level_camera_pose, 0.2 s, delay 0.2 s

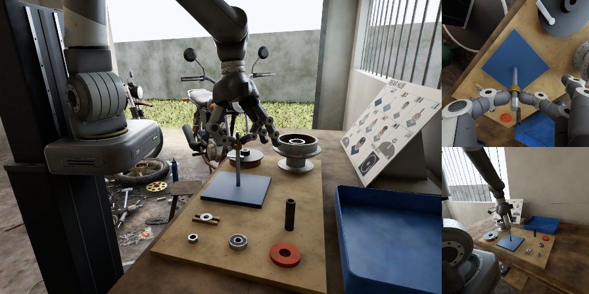R 39 214 634, 5 99 -14, 93 0 37, 13, tips 0 -20 158, 30 95 176, 0 16 160, -30 96 176. Camera 361, -1 33 94, 100 3 0
R510553409505599486593500537013t500500500i500500500m500500500r500500500

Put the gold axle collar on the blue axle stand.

R510561408503594466600500508000t500506497m500493497
